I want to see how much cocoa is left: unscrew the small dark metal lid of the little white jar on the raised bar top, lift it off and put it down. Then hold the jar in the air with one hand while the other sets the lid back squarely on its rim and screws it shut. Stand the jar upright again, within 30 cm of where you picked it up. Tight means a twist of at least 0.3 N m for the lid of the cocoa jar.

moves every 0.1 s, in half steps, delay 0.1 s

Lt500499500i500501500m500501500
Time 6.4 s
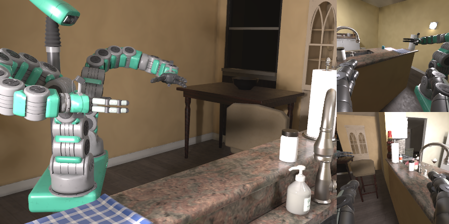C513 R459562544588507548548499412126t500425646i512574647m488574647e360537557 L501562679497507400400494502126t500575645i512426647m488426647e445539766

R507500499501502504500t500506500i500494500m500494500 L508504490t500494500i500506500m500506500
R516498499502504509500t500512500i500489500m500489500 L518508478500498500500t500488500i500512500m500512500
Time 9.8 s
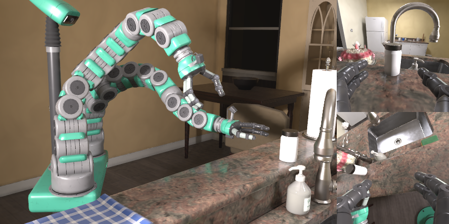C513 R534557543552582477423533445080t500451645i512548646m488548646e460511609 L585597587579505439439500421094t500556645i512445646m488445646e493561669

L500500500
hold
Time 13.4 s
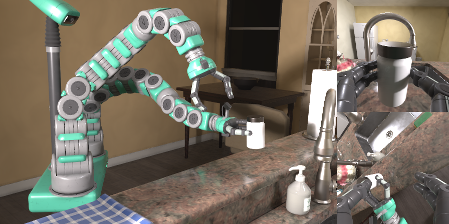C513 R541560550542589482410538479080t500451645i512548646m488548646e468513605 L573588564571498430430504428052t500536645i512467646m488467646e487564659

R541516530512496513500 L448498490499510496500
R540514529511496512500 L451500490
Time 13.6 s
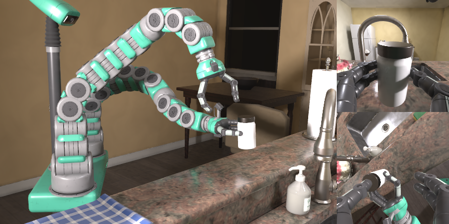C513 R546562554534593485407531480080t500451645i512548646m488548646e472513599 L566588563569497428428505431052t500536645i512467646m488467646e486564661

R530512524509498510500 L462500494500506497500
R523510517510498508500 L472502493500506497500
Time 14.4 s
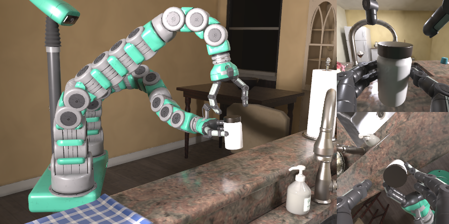C513 R554566560524597493405523480080t500451645i512548646m488548646e478516579 L556588561565495424425506435052t500536645i512467646m488467646e485563664

R503516500501500507500t500506500i500495500m500495500
R503518500504500510500t500505500i500495500m500495500e520516460
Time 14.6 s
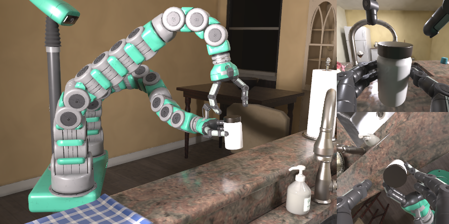C513 R554566560523597493404522480079t500452645i512547646m488547646e479517577 L556588561565495424425506435052t500536645i512467646m488467646e485563664

R503516500504500510500i500495500m500495500
R504514496502502509500t500504500i500495500m500495500e528510480
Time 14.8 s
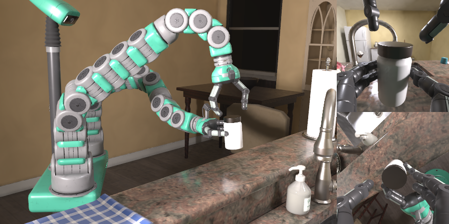C513 R554568560520598494404519480071t500456645i512544646m488544646e481518573 L556588561565495424425506435052t500536645i512467646m488467646e485563664

R504516496504502510500t500504500i500495500m500495500e525498507
R503520500504500510500t500505500i500495500m500495500e523496517
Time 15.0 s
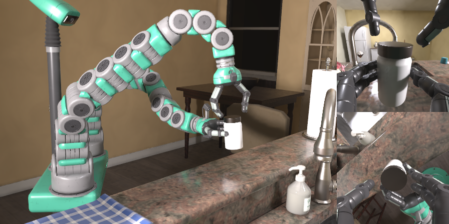C513 R555570560517598495403516481067t500457645i512541646m488541646e484520570 L556588561565495424425506435052t500536645i512467646m488467646e485563664

R503524503502498509500t500505500i500495500m500495500e518504511
R501516501t500505500i500495500m500495500
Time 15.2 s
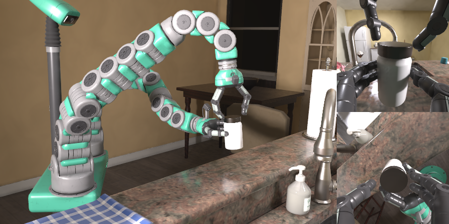C513 R555572560513599497403513481062t500460645i512538646m488538646e486519572 L556588561565495424425506435052t500536645i512467646m488467646e485563664

R499508501499500501500t500505500i500495500m500495500
Rt500505500i500495500m500495500
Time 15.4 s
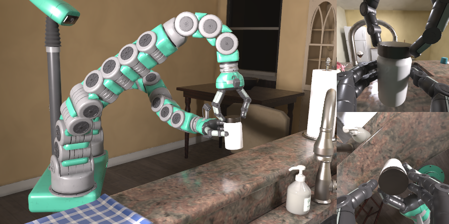C513 R555574560511599497402511481056t500463645i512536646m488536646e488519573 L556588560565495424425506435052t500536645i512467646m488467646e485563664

Rt500499500i500495500m500495500
Rt500502500i500499500m500499500
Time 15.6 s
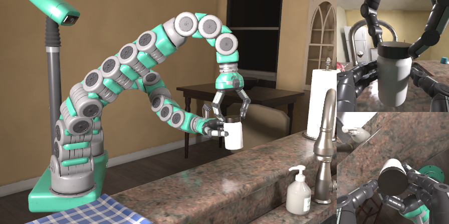C513 R555574560511599497402511481052t500464646i512534647m488533647e487519574 L556588561565495424425506435052t500536645i512467646m488467646e485563664

Rt500516497i500490498m500490498
Rt500529491i500481495m500482495
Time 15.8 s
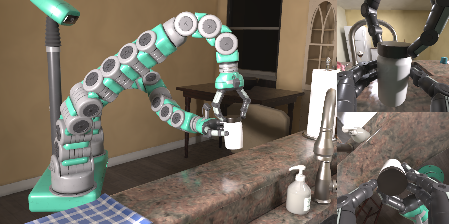C513 R555574560511599497402511481052t500463646i512533647m488532647e487519574 L556588561565495424425506435052t500536645i512467646m488467646e485563664

Rt500534488i500475493m500476493
Rt500532488m500476493
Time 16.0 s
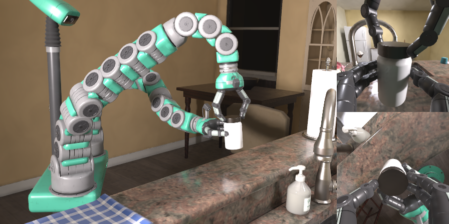C513 R555574560511599497402511481049t500466645i512532646m488532646e487519574 L556588561565495424425506435052t500536645i512467646m488467646e485563664

R500498500t500533488i500473492m500474492
hold
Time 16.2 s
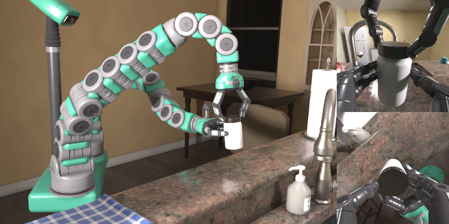C513 R555574560511599497402511481048t500467645i512532646m488531646e487519574 L556588561565495424425506435052t500536645i512467646m488467646e485563664

R500498500499490501500
R500498500497474503500e501496504
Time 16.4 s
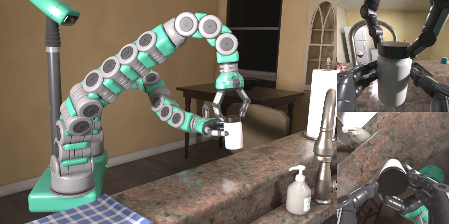C513 R555574560511599496402510481048t500467645i512532646m488531646e487519573 L556588561565495424425507435052t500536645i512467646m488467646e485563664

R499498499496458501500e499488517
R499498501494442500500e496482522
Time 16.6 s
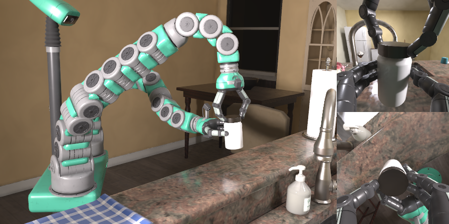C513 R555574560511599496404509473047t500467645i512532646m488531646e488519573 L556588561565495425425507434052t500536645i512467646m488467646e485563664

R500496500491426502500e496482520 L500500500
R500498500490412504500 Lt500467490i500525494
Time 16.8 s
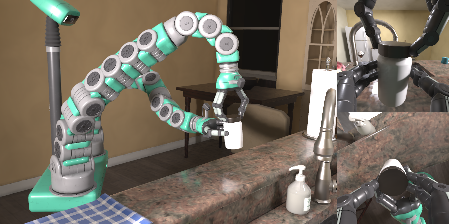C513 R555574560511599497412508454047t500467645i512532646m488531646e487518576 L556588561566495425425507434052t500537645i512468646m488468646e484563664

R500498500489400502500
R497496497489396502500
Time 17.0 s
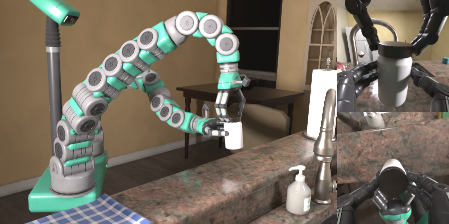C513 R555574560511599497430505429047t500467645i512532646m488531646e488517577 L556588561566495425425506434052t500537645i512467646m488468646e485563664

R497498500487394504500
R499498499487392504500e499508487
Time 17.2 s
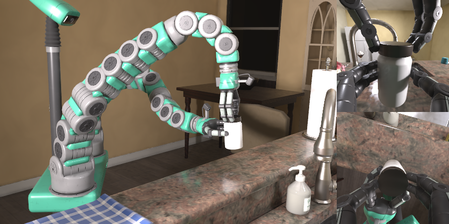C513 R555574560511599496462501408047t500467645i512532646m488531646e487517577 L556588561566495425425506434052t500537645i512467646m488468646e485563664

R499496499488394505500
R500496497490394504500
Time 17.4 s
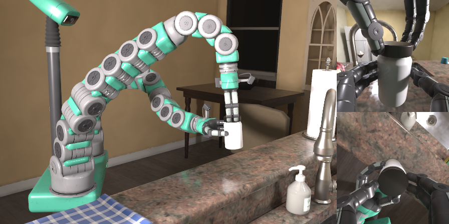C513 R555574560511599496500496400047t500467645i512532646m488531646e487517576 L556588561565495424425506434052t500537645i512467646m488468646e485563664

R501498499490394504500
R499498499487392504500
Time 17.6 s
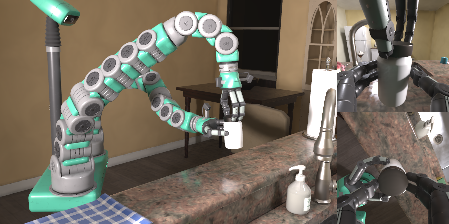C513 R555574560511599496539492408047t500467645i512532646m488531646e487519575 L556588561565495424425506434052t500537645i512467646m488468646e485563664

R499498499487392504500e501504489
R499498499488394505500e502500493
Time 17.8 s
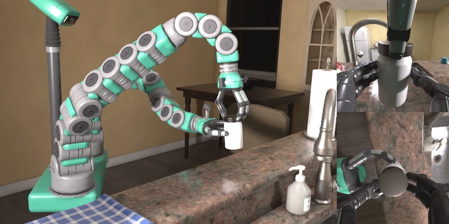C513 R555574559512599496571489431047t500467645i512532646m488531646e487520573 L556588560565495424425506435052t500537645i512467646m488468646e485563664

R500496500488394505500e503498494
R500496500488394505500e503498497
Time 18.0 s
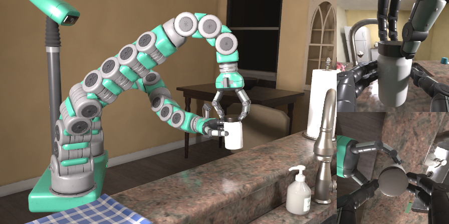C513 R555574559512599496592488464047t500467645i512532646m488531646e487520572 L556588561565495424425506435052t500537645i512467646m488468646e485563664

R500498500488394505500e501498499
R500498500487394504500e501498499
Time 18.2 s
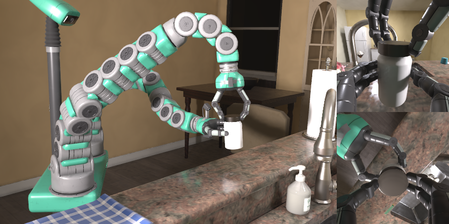C513 R555574559511599497599489503047t500467645i512532646m488531646e487520572 L556588561565495424425506435052t500537645i512467646m488468646e485563664

R500496500487394504500e501498499
R500496500487394504500e503498500
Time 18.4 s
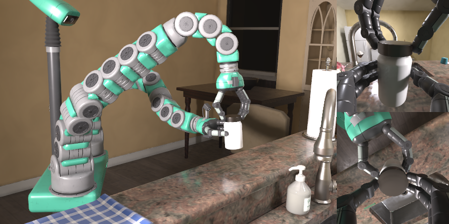C513 R555574559512599497591491541047t500467645i512532646m488531646e487520572 L556588561565495424425506435052t500537645i512467646m488468646e485563664

R501498501487394504500e503498500
R500498500487394504500e503500500
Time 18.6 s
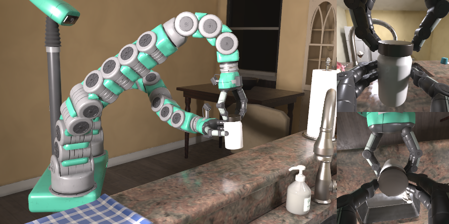C513 R555574559512599497568494573047t500467645i512532646m488531646e487519572 L556588561565495424425506435052t500537645i512467646m488468646e485563664

R500496500487394504500e503498500
R500496500487394504500e503498500
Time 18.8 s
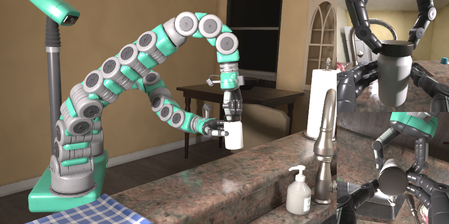C513 R555574559512599497535499594047t500467645i512532646m488531646e488519572 L556588561565495424425506434052t500537645i512467646m488468646e485563664

R500498500487402504500e501500501
R500498500489414502500e501498501
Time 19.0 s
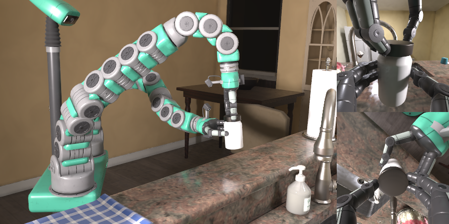C513 R555574559511599497496503600047t500467645i512532646m488531646e488519572 L556588560565495424425506435052t500537645i512467646m488468646e485563664

R499494501491434502500e500494506
R499490501494452503500e500490508
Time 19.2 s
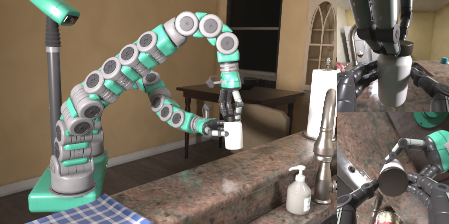C513 R555573559511599497464507593047t500467645i512532646m488531646e488519572 L556588560565495424425506435052t500537645i512467646m488467646e485563664

R499492501496472501500e501492507
Re501496504
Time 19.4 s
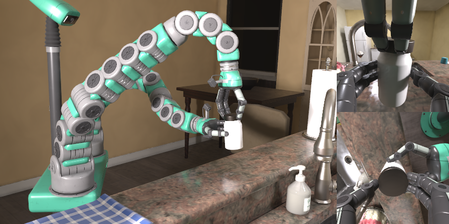C513 R555572559511599497448508585047t500467645i512532646m488531646e488518573 L556588561565495424425506435052t500537645i512467646m488467646e485563664

R500498500500498500500
hold
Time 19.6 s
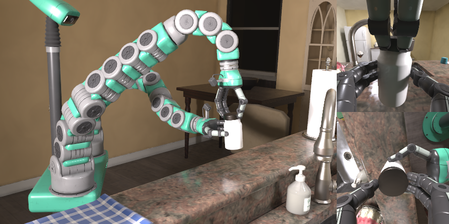C513 R555572559511599496443509582047t500467645i512532646m488531646e488518573 L556588561565495424425506435052t500537645i512467646m488467646e485563664

hold
hold
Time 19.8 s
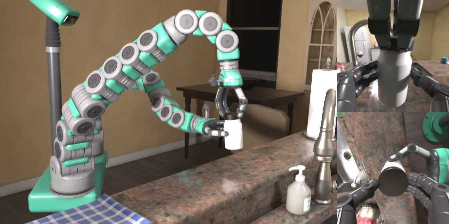C513 R555572560511599497443509582047t500467645i512532646m488531646e488518573 L556588561565495424425506435052t500537645i512467646m488467646e485563664

R496484496e495484510
R488472489499500499500e489472512
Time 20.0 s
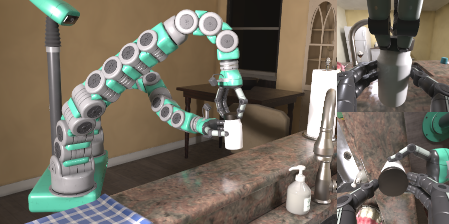C513 R555572560511599497443509582047t500467645i512532646m488531646e488518573 L556588561565495424425506435052t500537645i512467646m488467646e485563664

R472476469e479474500
R456488443499502501500e471478486
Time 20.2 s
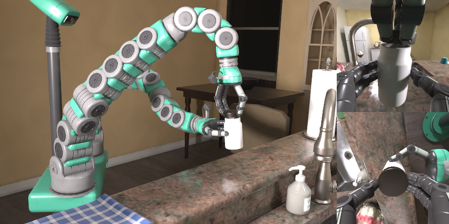C513 R554569559512599497443509582047t500467645i512532646m488531646e487515574 L556588561565495424425506435052t500537645i512467646m488467646e485563664

R449496425501504504500e470484470
R446506419503506506500
